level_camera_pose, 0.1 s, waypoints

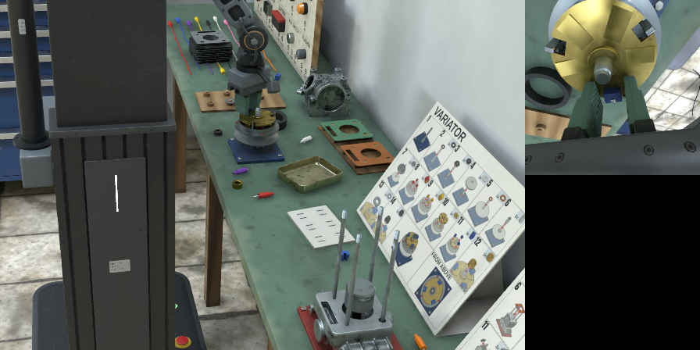R 9 834 1775, -2 100 2, -70 0 -71, 27. Base. Camera 946, 3 50 87, 100 -6 0
R502708694498600502430500429027 B500500500

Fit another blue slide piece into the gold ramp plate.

R502703694
